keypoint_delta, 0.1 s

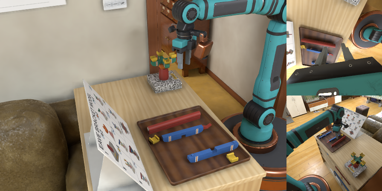R 145 525 1092, 0 100 1, 67 0 74, 44. Camera 764, -3 53 85, 100 6 0

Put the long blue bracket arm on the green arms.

R524511421519500487486500509
